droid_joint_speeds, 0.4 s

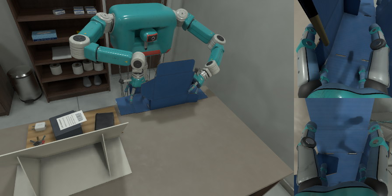R joints 77 53 -74 102 87 -83 -68, 461 -201 880, 0 0 -100, -67 74 0, 126, tips 0 -73 123, 73 0 124, 0 72 123, -71 0 124. L joints 55 48 -60 88 -62 40 -105, 516 83 878, 13 -85 -50, -65 -46 61, 126, tips 0 73 123, 73 0 123, 0 -70 125, -72 0 124. Torso joints 411. Base. Camera 1186 -491 1531, -68 33 -65, 39 92 6

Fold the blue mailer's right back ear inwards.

[-0.03, 0.07, 0.01, 0.07, -0.01, 0.01, 0.07, 0.00, 0.000, 0.000, 0.000, 0.000, 0.000, 0.000, 0.000, 0.000, 0.000, -0.004, 0.000, -0.003, 0.00, 0.00, 0.00, 0.01, -0.01, -0.01, 0.01, 0.00, 0.000, 0.000, 0.000, 0.000, 0.000, 0.000, 0.000, 0.018, 0.009, -0.002, 0.000, 0.000, 0.000, 0.000, 0.000, 0.000]
